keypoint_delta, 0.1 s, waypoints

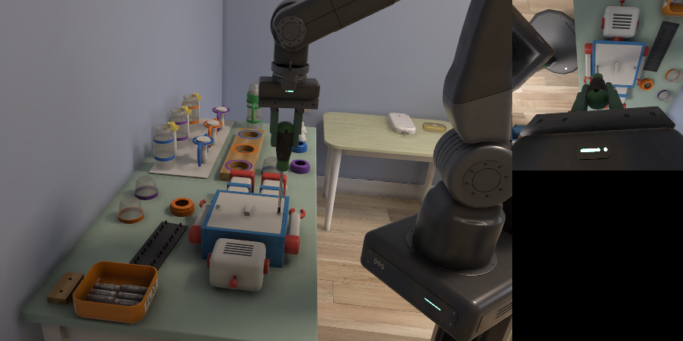R 71 336 813, 0 100 0, -100 0 -1, 31. Base. Camera 585, 2 45 89, 100 -4 0

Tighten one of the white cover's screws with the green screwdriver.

R503506500479500471519500527 B500500500
